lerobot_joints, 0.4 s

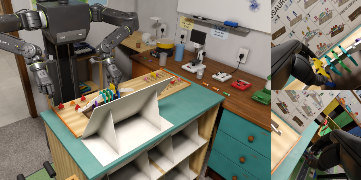R joints 108 71 -120 113 60 -50 55, 519 -312 177, 0 0 -100, 100 1 0, 19, tips 13 24 105, 20 55 105, 5 55 105, -9 34 55, -19 34 49. L joints 92 16 -107 90 53 -68 88, 570 -1 138, -1 0 -100, -100 -1 1, 29, tips 13 -9 105, 12 -65 106, 5 -36 56, -8 -35 50, -18 -34 45. Torso joints 737. Base. Camera 1406 -574 721, -65 57 -51, 64 77 4
{"right_j1.pos": 108.4, "right_j2.pos": 71.0, "right_j3.pos": -120.3, "right_j4.pos": 113.5, "right_j5.pos": 60.1, "right_j6.pos": -50.4, "right_j7.pos": 54.8, "right_grip.pos": 23, "right_thumb_x.pos": 12.8, "right_thumb_y.pos": 23.8, "right_thumb_z.pos": 104.9, "right_index_x.pos": 19.8, "right_index_y.pos": 55.1, "right_index_z.pos": 105.2, "right_middle_x.pos": 4.8, "right_middle_y.pos": 55.4, "right_middle_z.pos": 105.2, "right_ring_x.pos": -8.6, "right_ring_y.pos": 33.6, "right_ring_z.pos": 55.3, "right_little_x.pos": -18.5, "right_little_y.pos": 33.6, "right_little_z.pos": 49.3, "left_j1.pos": 91.6, "left_j2.pos": 15.8, "left_j3.pos": -107.2, "left_j4.pos": 90.4, "left_j5.pos": 53.0, "left_j6.pos": -67.6, "left_j7.pos": 88.2, "left_grip.pos": 36, "left_thumb_x.pos": 12.5, "left_thumb_y.pos": -9.3, "left_thumb_z.pos": 104.6, "left_index_x.pos": 12.2, "left_index_y.pos": -64.8, "left_index_z.pos": 105.5, "left_middle_x.pos": 5.2, "left_middle_y.pos": -36.5, "left_middle_z.pos": 56.1, "left_ring_x.pos": -8.4, "left_ring_y.pos": -34.6, "left_ring_z.pos": 50.0, "left_little_x.pos": -18.3, "left_little_y.pos": -34.2, "left_little_z.pos": 45.3, "t1.pos": 737.1, "forward.pos": 0.0, "left.pos": 0.0, "turn_left.pos": 0.0}

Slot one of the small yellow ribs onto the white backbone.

{"right_j1.pos": 108.4, "right_j2.pos": 71.0, "right_j3.pos": -120.3, "right_j4.pos": 113.4, "right_j5.pos": 60.3, "right_j6.pos": -50.4, "right_j7.pos": 54.7, "right_grip.pos": 24, "right_thumb_x.pos": 12.8, "right_thumb_y.pos": 23.8, "right_thumb_z.pos": 104.9, "right_index_x.pos": 19.8, "right_index_y.pos": 55.1, "right_index_z.pos": 105.4, "right_middle_x.pos": 4.8, "right_middle_y.pos": 55.4, "right_middle_z.pos": 105.1, "right_ring_x.pos": -8.7, "right_ring_y.pos": 34.0, "right_ring_z.pos": 55.1, "right_little_x.pos": -18.2, "right_little_y.pos": 33.6, "right_little_z.pos": 49.1, "left_j1.pos": 91.3, "left_j2.pos": 16.2, "left_j3.pos": -107.5, "left_j4.pos": 90.6, "left_j5.pos": 52.0, "left_j6.pos": -66.6, "left_j7.pos": 88.1, "left_grip.pos": 18, "left_thumb_x.pos": 13.0, "left_thumb_y.pos": -15.0, "left_thumb_z.pos": 104.1, "left_index_x.pos": 13.1, "left_index_y.pos": -59.3, "left_index_z.pos": 104.6, "left_middle_x.pos": 5.2, "left_middle_y.pos": -36.5, "left_middle_z.pos": 56.0, "left_ring_x.pos": -8.4, "left_ring_y.pos": -34.8, "left_ring_z.pos": 49.9, "left_little_x.pos": -18.0, "left_little_y.pos": -33.6, "left_little_z.pos": 45.8, "t1.pos": 736.8, "forward.pos": 0.1, "left.pos": -0.2, "turn_left.pos": 0.0}
